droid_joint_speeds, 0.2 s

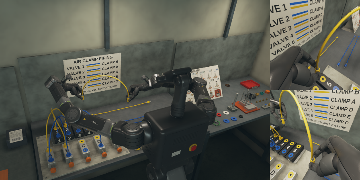R joints 87 36 -77 116 64 -58 89, 441 40 271, -11 61 -79, 98 18 0, 2, tips 15 34 125, 16 58 126, 6 45 62, -10 43 56, -22 42 50. L joints 84 40 -51 37 109 -95 -22, 575 316 271, -36 -50 -79, -82 58 0, 1, tips 15 -36 124, 16 -60 126, 7 -45 63, -10 -43 56, -22 -42 51. Torso joints 337. Base. Camera -700 611 1110, 75 -41 -52, -44 -89 5

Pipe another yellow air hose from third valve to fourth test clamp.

[0.00, -0.01, 0.00, -0.01, 0.00, 0.00, 0.00, 1.00, 0.000, 0.000, 0.000, 0.000, 0.000, 0.000, 0.000, 0.000, 0.000, 0.000, 0.000, 0.000, 0.000, 0.000, 0.000, 0.00, -0.01, 0.00, -0.02, 0.00, 0.00, -0.01, 1.00, 0.000, 0.000, 0.000, 0.000, 0.000, 0.000, 0.000, 0.000, 0.000, 0.000, 0.000, 0.000, 0.000, 0.000, 0.000, 0.000, -0.092, 0.269, -0.32]
